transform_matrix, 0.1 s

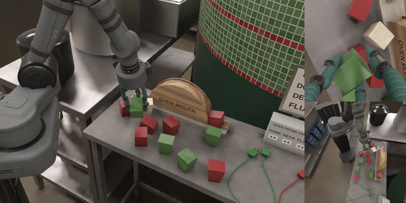R 431 212 145, 15 20 -97, 22 95 23, 57. Base. Camera 319 -624 819, 16 77 -62, 98 -17 3
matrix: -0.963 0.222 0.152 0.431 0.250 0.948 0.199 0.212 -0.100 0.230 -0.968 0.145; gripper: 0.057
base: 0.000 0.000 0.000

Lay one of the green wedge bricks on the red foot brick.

matrix: -0.834 0.493 0.247 0.480 0.539 0.825 0.172 0.199 -0.119 0.277 -0.954 0.166; gripper: 0.046
